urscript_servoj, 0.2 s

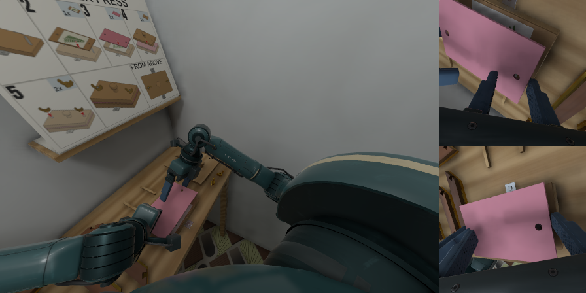R joints 32 30 -26 111 -110 99 23, 428 -119 94, 3 52 -85, 41 -78 -47, 101. L joints 87 18 -107 128 -138 79 -28, 370 -16 82, 52 -22 -83, -41 79 -46, 41. Torso joints 389. Base. Camera 98 -53 510, 63 -48 -61, -61 -79 0
servoj([0.5555, 0.5322, -0.4453, 1.9372, -1.9198, 1.7309, 0.4052]) # right
rq_move(21) # right
servoj([1.5236, 0.3164, -1.8741, 2.2277, -2.4152, 1.3771, -0.4966]) # left
rq_move(161) # left
set_torso([0.389])
set_base([0.000, 0.000, 0.0000])

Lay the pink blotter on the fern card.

servoj([0.5535, 0.5278, -0.4446, 1.9287, -1.9096, 1.7297, 0.4070]) # right
rq_move(23) # right
servoj([1.5194, 0.3167, -1.8767, 2.2208, -2.4285, 1.3679, -0.4970]) # left
rq_move(163) # left
